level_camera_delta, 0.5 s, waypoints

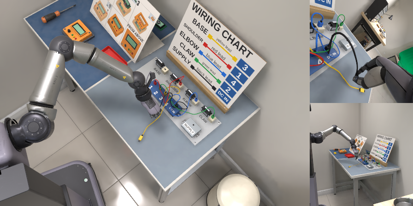R 22 1192 502, -1 100 0, 65 1 -76, 3, tips 14 28 104, 14 49 106, 5 38 53, -9 36 47. Base. Camera 1286, 2 91 42, 100 -2 0

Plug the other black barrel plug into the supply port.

R648500472544502446497t501511496i502490497m500500500r500499501 B500500500
